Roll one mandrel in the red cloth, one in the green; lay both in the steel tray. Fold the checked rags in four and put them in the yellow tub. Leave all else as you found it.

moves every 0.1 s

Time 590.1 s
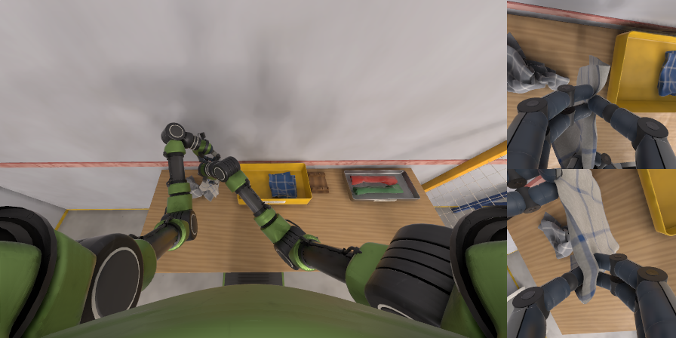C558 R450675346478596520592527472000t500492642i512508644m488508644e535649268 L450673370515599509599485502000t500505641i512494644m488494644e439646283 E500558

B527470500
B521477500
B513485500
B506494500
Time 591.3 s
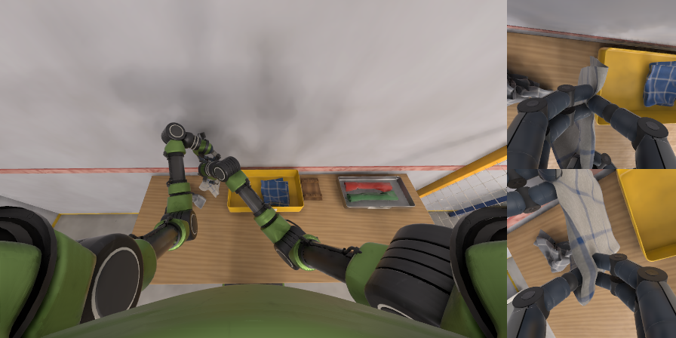C558 R450675347479596520592527472000t500492642i512508644m488508644e535649269 L450673371515598509599485502000t500505641i512494644m488494644e440646284 E500558

hold
R500499498 L500499498
L501499499
hold
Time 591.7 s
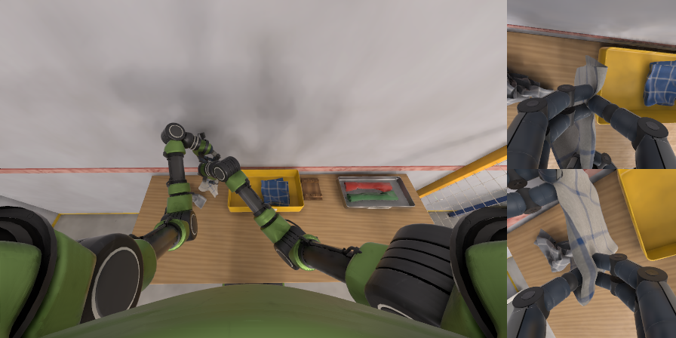C558 R450675347479596520592526472000t500492642i512508644m488508644e536649270 L450672371515598509599485502000t500505641i512494644m488494644e440646284 E500558

R502500499
hold
hold
hold
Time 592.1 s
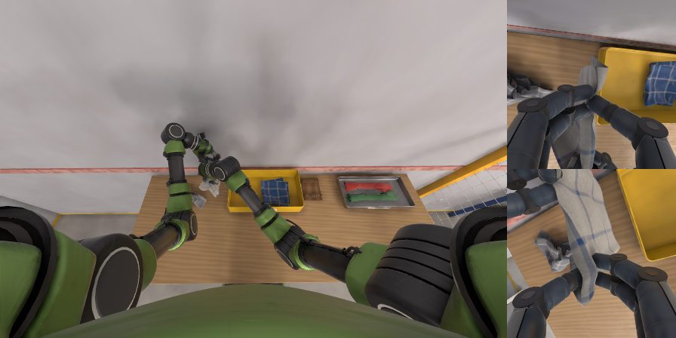C558 R450675347479596520592527472000t500492642i512508644m488508644e536649269 L450672371515598509599485502000t500505641i512494644m488494644e440646284 E500558

hold
hold
hold
hold
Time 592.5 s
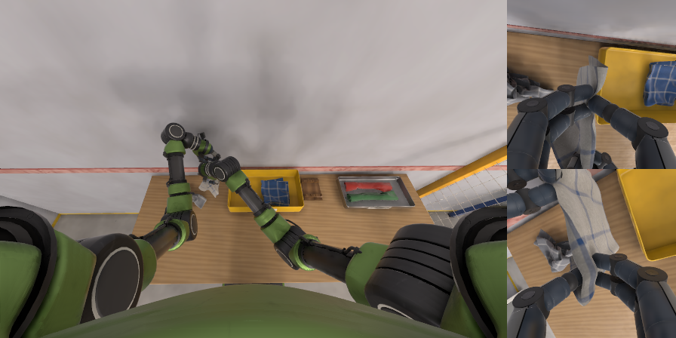C558 R450675347479596520592527472000t500492642i512508644m488508644e536649269 L450672371515598509599485502000t500505641i512494644m488494644e440646284 E500558

hold
hold
hold
hold
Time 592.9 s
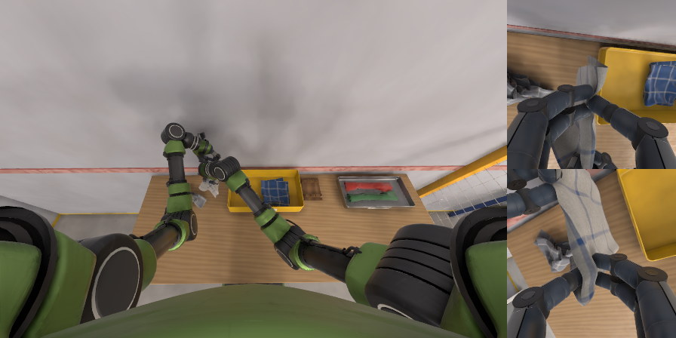C558 R450675347479596520592527472000t500492642i512508644m488508644e536649269 L450672371515598509599485502000t500505641i512494644m488494644e440646284 E500558

hold
R502505498 L502506499
R502513497501501501500 L502513499501500500500
R504522496 L504523498
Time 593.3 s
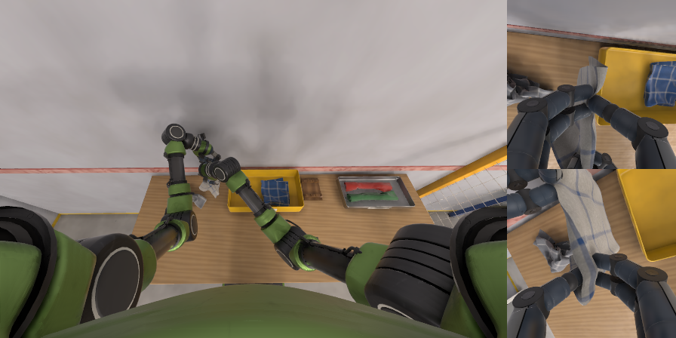C558 R451677347478595520592527472000t500492642i512508644m488508644e536649269 L450674371515598509599485502000t500505641i512494644m488494644e440646283 E500558

R506529495 L505529497
R508533495 L508533496
R511535495 L511534497
R514532496 L514530498
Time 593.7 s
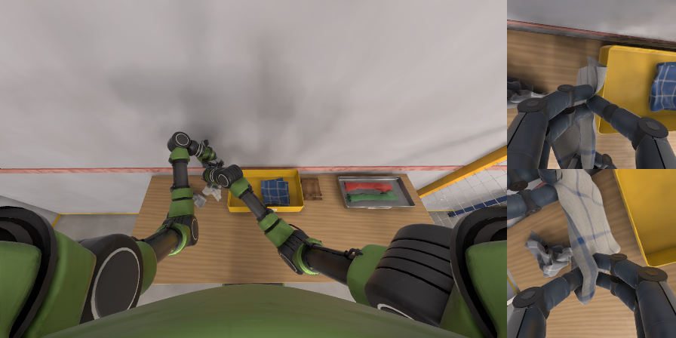C558 R452686346478595521592527471000t500492642i512508644m488508644e539651266 L452684370515598510599485502000t500505641i512494644m488494644e441648280 E500558

R517526497 L517525498
R522520497500500501500 L521519499501500501500
R527515498500500502500 L526514499501500502500
R533512497500500503500 L533510499501500503500
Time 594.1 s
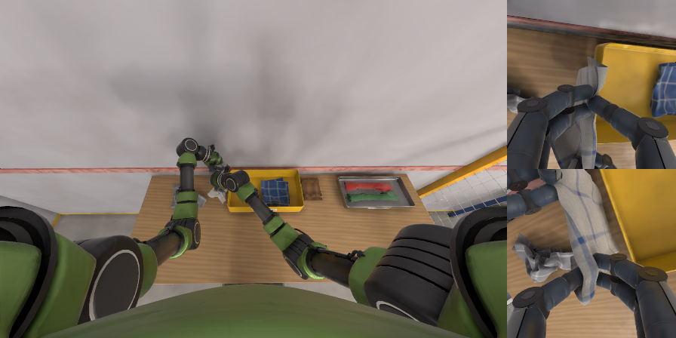C558 R458695345478595521592528471000t500492642i512508644m488508644e544652262 L458692370514598510599485501000t500505641i512494644m488494644e444649278 E500558

R538509498500500504500 L539508499501500504500
R542509497501500504500 L543507499501500504500
R544508498501500505500 L544507499501500505500
R544510498500500505500 L543508499501500505500
